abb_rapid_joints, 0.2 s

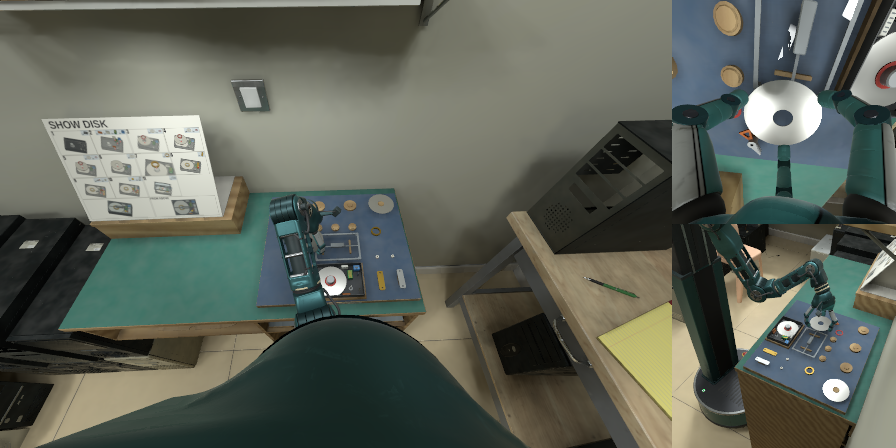R joints -25 21 108 -22 -94 -153, 497 145 928, 1 0 -100, -98 19 -1, 90, tips 0 -55 152, 45 26 152, -47 27 152. Torso joints 690. Base. Head 7 54. Camera 103 9 1575, 58 7 -81, 12 -99 0
MoveAbsJ [-24.5,21.1,108.5,-21.9,-94.2,-153.1], vmax, fine, tool0;
g_MoveTo 90.5;
Set_thumb [0.0,-54.5,152.1];
Set_index [45.2,26.1,152.4];
Set_middle [-46.7,27.0,152.1];
Set_torso [690.2];
Set_base [0.0,0.0,0.0];
Set_head [7.0,54.0];

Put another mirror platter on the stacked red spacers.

MoveAbsJ [-23.0,14.4,119.2,-23.2,-99.0,-153.4], vmax, fine, tool0;
g_MoveTo 75.6;
Set_thumb [0.0,-52.3,152.0];
Set_index [41.4,23.8,152.3];
Set_middle [-42.6,24.5,152.0];
Set_base [-0.1,0.0,0.0];
